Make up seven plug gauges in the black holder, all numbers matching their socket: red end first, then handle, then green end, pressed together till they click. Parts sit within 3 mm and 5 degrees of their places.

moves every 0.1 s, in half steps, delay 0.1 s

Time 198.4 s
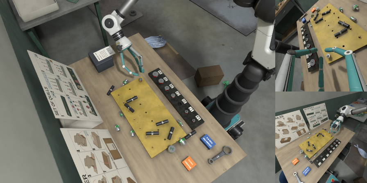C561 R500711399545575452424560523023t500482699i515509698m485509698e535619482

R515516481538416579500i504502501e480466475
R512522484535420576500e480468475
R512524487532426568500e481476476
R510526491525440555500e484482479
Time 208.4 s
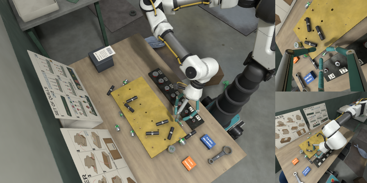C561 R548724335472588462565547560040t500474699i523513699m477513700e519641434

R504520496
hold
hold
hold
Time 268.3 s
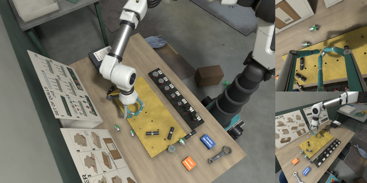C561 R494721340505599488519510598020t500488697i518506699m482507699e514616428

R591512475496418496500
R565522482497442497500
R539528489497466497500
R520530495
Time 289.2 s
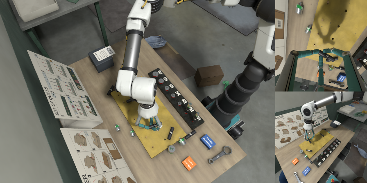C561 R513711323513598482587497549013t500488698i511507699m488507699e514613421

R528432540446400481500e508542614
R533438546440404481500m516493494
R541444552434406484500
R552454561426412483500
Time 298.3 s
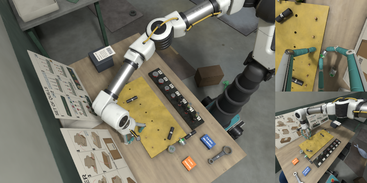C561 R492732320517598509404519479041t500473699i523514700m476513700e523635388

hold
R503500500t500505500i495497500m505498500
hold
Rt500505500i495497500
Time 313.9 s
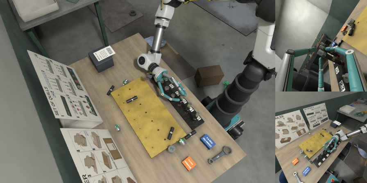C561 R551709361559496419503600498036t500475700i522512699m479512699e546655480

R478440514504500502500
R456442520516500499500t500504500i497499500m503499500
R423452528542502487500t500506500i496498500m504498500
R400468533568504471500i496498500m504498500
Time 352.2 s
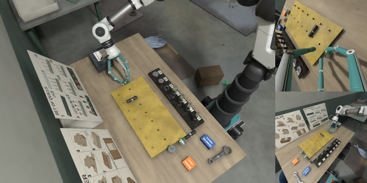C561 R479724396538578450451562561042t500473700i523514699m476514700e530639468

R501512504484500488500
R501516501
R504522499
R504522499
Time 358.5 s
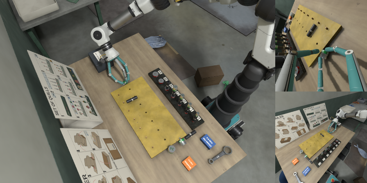C561 R479730397542571444456570556025t500487697i520511699m481508699e529645463

R510444491503500503500
R515428484511502506500
R530422468531512510500
R545422449549526515500
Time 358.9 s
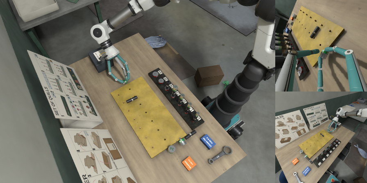C561 R480723396541574446455568558024t500487697i520510699m481507699e530638469

R560436435555540526500
R569450427552552534500
R572466428537560542500
R575476428522566545500
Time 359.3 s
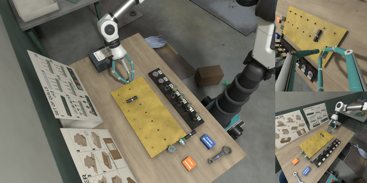C561 R487715387520591464463541583024t500487697i520509699m481506699e533627478

R573484429503568543500
R573490432487570539500
R572498433470570532500
R570504434456568523500
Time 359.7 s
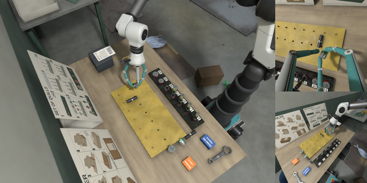C561 R496713376484593466488532594024t500487697i519509699m481506699e536624482

R569510436446566511500
R566516436438562499500e509516508
R561528440438554488500
R555540445444544480500
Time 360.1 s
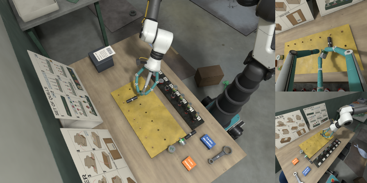C561 R505715365463579451517558580024t500487697i519509699m481506699e537627483

R542548460461530481500
R527548473477518486500
R515540487489510491500
R506532495
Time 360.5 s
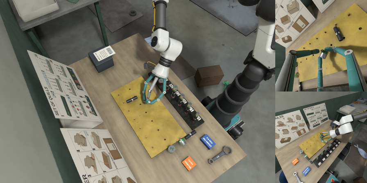C561 R511722358461571441535570562024t500487697i519509699m481506699e537633481

R504522499
R503514500
hold
hold
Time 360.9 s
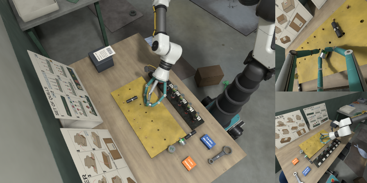C561 R511726358462571441537571560024t500487697i519509699m481506699e537634480

hold
hold
Rt500499500i491497498m508500498
Rt500493501i497500499m503503499
Rt500487502i503504500m497507500
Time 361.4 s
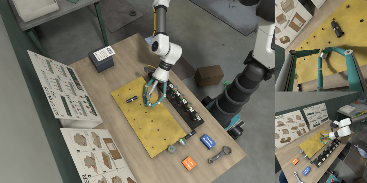C561 R511726358462571441537570560026t500485698i520509699m481507699e537634480

R504498499t500487502i505505501m495507501
Ri505505501m495505501
hold
Ri501501500m499500500
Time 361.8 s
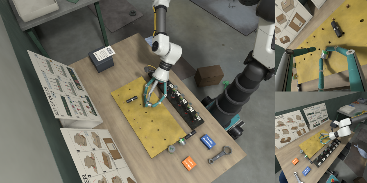C561 R511726358462571441537571560044t500472700i525515700m475515700e537634480

hold
Ri500499500
hold
hold
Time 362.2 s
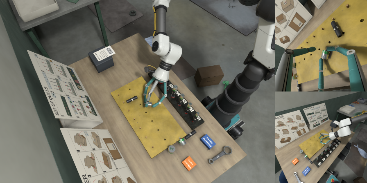C561 R511726358462571441537570560044t500472700i525515700m475514700e537634480

R501490499
R501480499
R501468499
R503462500501498501500t500498500i501501500m499501500
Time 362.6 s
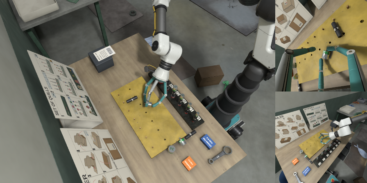C561 R511724358462571441537570560044t500472700i525514700m475514700e537633481

R504458499510490505500
R503456497521478511500
R500456497539458519500
R499456496553440523500e475470475
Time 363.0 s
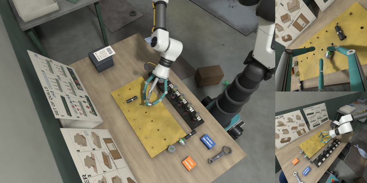C561 R511718358464574444528566570047t500470700i526515700m474515700e536630481

R497458494561426526500e467470463
R497458494564416523500
R496466496564410521500
R495476497563404516500
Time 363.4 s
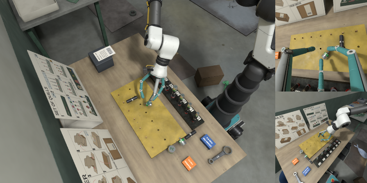C561 R510713358473587458485539591047t500470700i526515700m474515700e530626474

R497494497562400512500
R496510496558396507500
R497522494554392503500
R497528494551392497500e462498413
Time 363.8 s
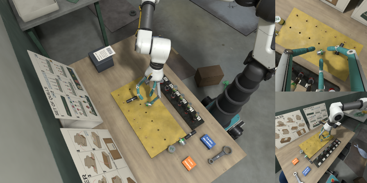C561 R510714359486597478435509576047t500470700i526515700m474515700e524626462

R497528494544400493500
R499528493537412491500
R499528496526432490500
R500526497517452492500
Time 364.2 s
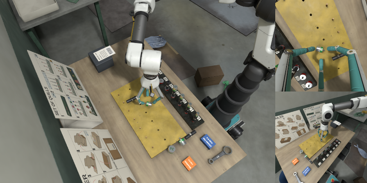C561 R510719359498600496407500536047t500470700i526515700m474515700e519626449

R501520499510472496500
hold
hold
hold
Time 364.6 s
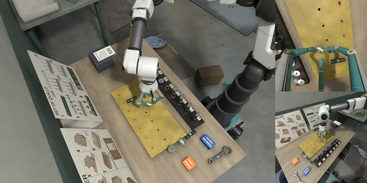C561 R510722359500600500403500524047t500470700i526515700m474515700e518627445

R503498500500500500500
hold
R501502499
R501512499500502500500
R503526497
R504536499
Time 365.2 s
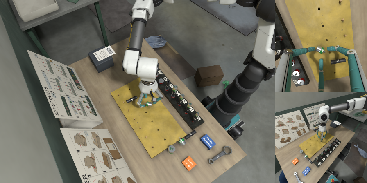C561 R510724359500600500403500524047t500470700i526515700m474515700e518628445

R504538499
R503528500
R503516500
hold
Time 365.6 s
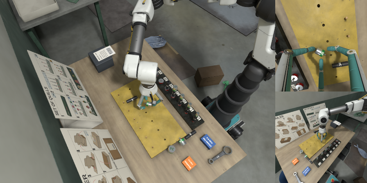C561 R510729359500600500403500525047t500470700i526515700m474515700e518630444

R503502500
hold
Rt500505500i495497500m504497500
hold
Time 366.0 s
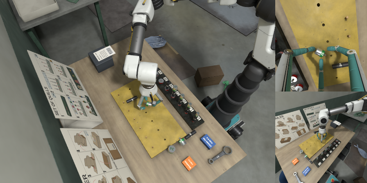C561 R510730359500600500403500525045t500471700i525515700m475515700e518630444

Rt500505500i495497500m504497500
Rt500505500i495497500m505497500
Rt500501500i495497500
Rt500499500i495497500m505498500
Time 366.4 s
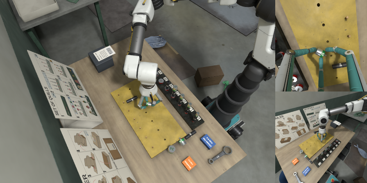C561 R510730359500600500403500525031t500477700i518511700m481511700e518630444

Ri495497500m505497500
Rt500505499i495497498m505497498
Rt500511497i488494495m511494496
Rt500516496i482490493m518491493
Rt500514496i482490493
Rm518490493
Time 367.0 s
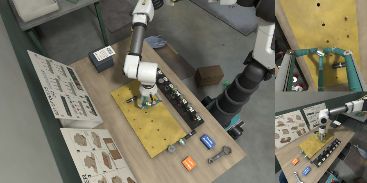C561 R510730359500600500403500525026t500480699i516508699m483509699e518630444

Rt500509497i481492493m518491493
Rm519491493
hold
hold
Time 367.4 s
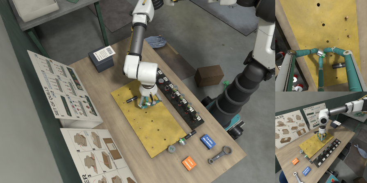C561 R510730359500600500403500525024t500482698i516508699m483509699e518630444

R503486500
R503474500499500499500i480493493m519492493
R504450504493502493500
R505430509485506484500
R509414519475514463500
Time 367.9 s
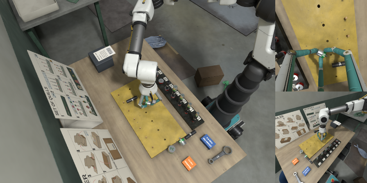C561 R510726360502600498403503525024t500482698i516508699m483509699e519629447

R511410528465522443500i480494493m520493493
R516418536459526427500
R520428544453528421500
R530442551452526419500i481495494m519494494
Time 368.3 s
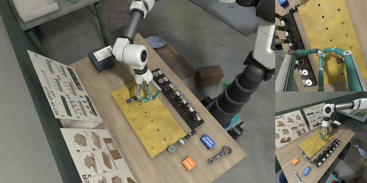C561 R514712363531593479412536532024t500482698i516509699m483509699e524629462

R538454557449526419500
R546470563448526421500
R552484567446528422500e556534571
R556494568446532422500t500506498i480494493m520494493e555532564
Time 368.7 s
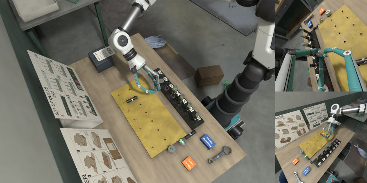C561 R522704370561562451442577526024t500483698i516510699m483510699e533634475

R561502569447536426500
R563506567453536432500
R562510563461534441500
R548522548474528456500
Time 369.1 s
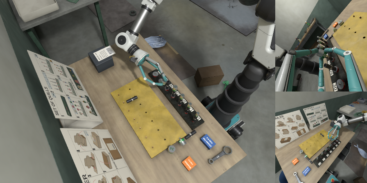C561 R532702380566519428481598509024t500483697i515510699m483511699e541638484

R534532532487520471500t500505499i480495493
R519526515495510483500
Rm520494493
hold
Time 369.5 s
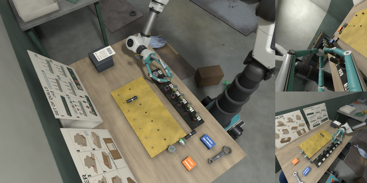C561 R537705384560502420498600501024t500483698i515510699m483511699e544641486

Rm521494493
Rt500504499
hold
R501500499501500504500m521494493
R500504497503500506500i479495493
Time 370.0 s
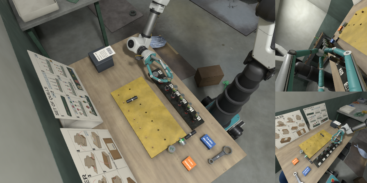C561 R537705385560502420499600501024t500483698i515510699m483511699e544641486

R499506499505500509500
R499510499504500507500m521495493
R501510499
R504512499t500503500
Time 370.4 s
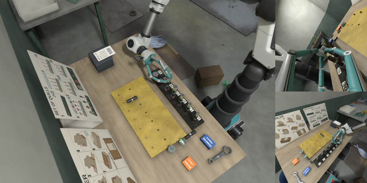C561 R536707384560505420495600503024t500483698i515511699m483511699e544641486

R504512499
R504514499
R503514500499500499500t500504499
R503516500496500498500
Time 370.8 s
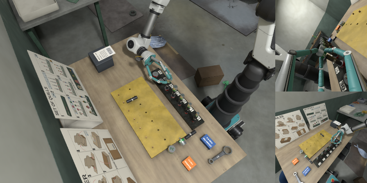C561 R537709384560505420495600503025t500482699i515510699m482510699e544643485

R501518501495502497500i480496493
R503520500495502497500m522497493
R503522500496500496500
R501522501496500496500
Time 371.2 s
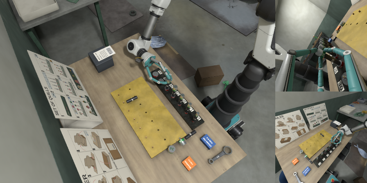C561 R537711384559501419497600500025t500479699i515507699m482507699e544646483

R501524501496500496500
R501526501496500496500
R503524500
R503526500499500499500
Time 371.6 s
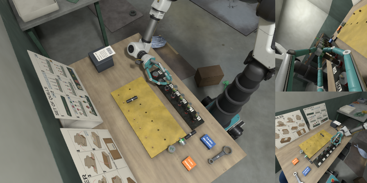C561 R536713384559497420500600496026t500476700i515504698m482505698e544650481

R503494500t500517495i484496495m517496495
R501492501
hold
Rt500514496i483494494m518495494
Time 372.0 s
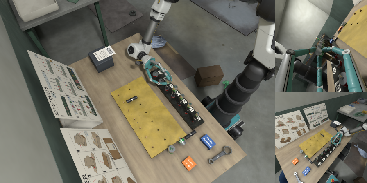C561 R536712384559496420501600495025t500477699i515504699m482504699e544650481

R503500500501500501500
hold
Rt500506498i491496497m509497497
R503496500t500501500i500500501m500500501
Rt500499500i501501500m499501500
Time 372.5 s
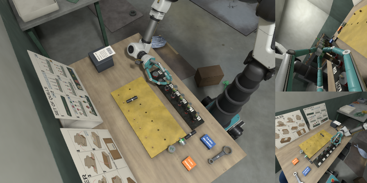C561 R536712384559496420501600496026t500477699i516505699m481505699e544649481

Rt500499500i501501500m499501500
Rt500498499i501501499m499501499
Rt500497500i502501500m498501500
Rt500495500i507506500m495506500
Rt500498500i506507500m496506500
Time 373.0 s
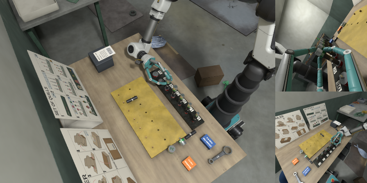C561 R536712384559496420500600496032t500474699i518506699m479506699e544649481

Ri504506500m498506500
R504496499t500501500
R503486500
R500472503
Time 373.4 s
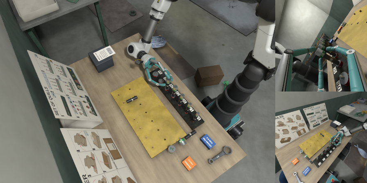C561 R536712384560496420500600496042t500472699i523513699m476513699e544649482

R498458507
R498444507
R499430501497496503500
R502416490495492507500t500502500i498500500m502499500
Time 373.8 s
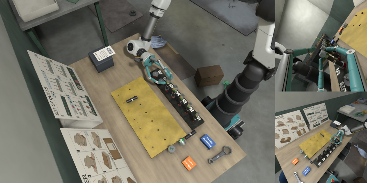C561 R536706385560497420500600496042t500472699i523513699m476513699e544644485

R512394465498478513500t500504500i497499500m504498500
R523378439505466520500
R535376410514452533500t500504500i497498500m504498500
R544388391520446546500i497498499m503498499e444476443
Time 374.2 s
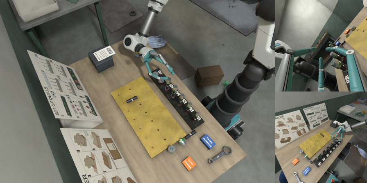C561 R538690380569501428494600495034t500476699i521512699m480511699e541638485

R552412378525444558500t500507499i491495498m509495498e432480421
R558434370527446567500t500500501i500500501m500500501
R564460365530452572500t500504499i495497499m505497499
R567480362530458575500t500497501i504502502m496503502
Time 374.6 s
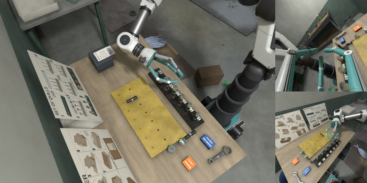C561 R547678363582533454464593502025t500480699i516509699m484509699e530636470

R568506366530464578500m497502501
R569528371527468581500
R568554381522466585500e446460328
R564574392514462587500e459456322
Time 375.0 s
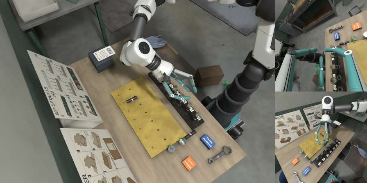C561 R557682343567571478428569504030t500479700i518511700m482510700e518632443

R559596407504452588500
R553612421495442588500
R546626435491436583500
R541634444492436572500
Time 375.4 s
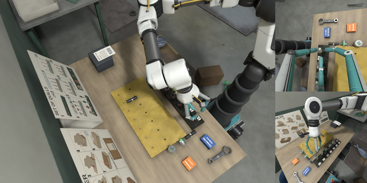C561 R563700329530595494406529483030t500478700i519511700m482511700e515627415

R532630455497450554500
R525620465502468536500
R516596475505486520500
R509572486505496509500
